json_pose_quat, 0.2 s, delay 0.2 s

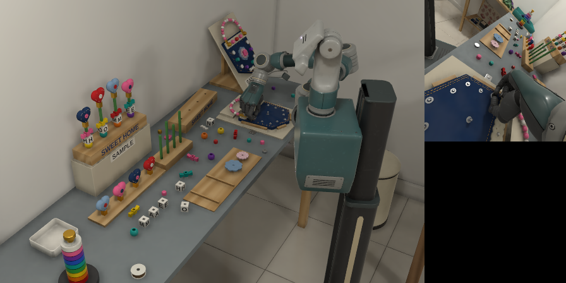R 238 -516 29, 0 0 -100, 43 90 0, 0, tips 18 36 107, 18 57 108, 7 43 74, -10 40 66, -22 39 59. Base. Camera 225 1274 1155, 8 -82 -57, -100 -10 0
{"arm": {"position": [0.238, -0.516, 0.029], "rotation": [0.002, 0.221, 0.975, 0.001], "gripper": 0.000, "thumb": [0.018, 0.036, 0.107], "index": [0.018, 0.057, 0.108], "middle": [0.007, 0.043, 0.074], "ring": [-0.010, 0.040, 0.066], "little": [-0.022, 0.039, 0.059]}, "base": [0.000, 0.000, 0.000]}

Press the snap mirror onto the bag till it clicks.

{"arm": {"position": [0.237, -0.515, 0.011], "thumb": [0.018, 0.040, 0.104], "index": [0.019, 0.052, 0.106], "middle": [0.007, 0.043, 0.071], "ring": [-0.010, 0.040, 0.063], "little": [-0.021, 0.039, 0.058]}}
